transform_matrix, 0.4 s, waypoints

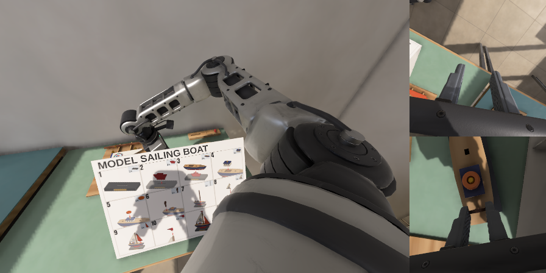R 441 -304 938, -15 -41 -90, -93 37 -1, 23. L 341 270 1172, 0 0 -100, 37 93 0, 38. Base. Head -54 39. Camera 91 -69 1352, 46 -62 -63, -80 -59 0
right matrix: -0.334 -0.930 -0.151 0.441 -0.834 0.366 -0.412 -0.304 0.439 -0.012 -0.898 0.938; gripper: 0.023
left matrix: -0.930 0.368 -0.002 0.341 0.368 0.930 -0.001 0.270 0.002 -0.002 -1.000 1.172; gripper: 0.038
base: 0.000 0.000 0.000
head: -0.934 0.681

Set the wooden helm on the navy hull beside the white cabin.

right matrix: -0.334 -0.930 -0.151 0.441 -0.834 0.366 -0.413 -0.304 0.439 -0.012 -0.898 0.933; gripper: 0.000
